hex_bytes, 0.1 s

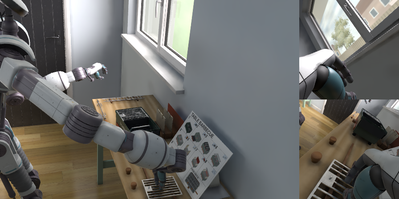R 123 1018 1188, 0 100 -1, -26 1 97, 16, tips 21 42 154, 30 77 154, 6 80 154. L -292 869 2216, 39 69 61, -36 73 -59, 24, tips 22 -36 153, 30 -80 155, 6 -81 155. Base. Camera 1053, 3 43 90, 100 -7 0

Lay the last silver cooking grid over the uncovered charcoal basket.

7FF7FD7F68097F4808FE8800800800800800800800800800800800800800800800CB3800800800800800800800800800800800800
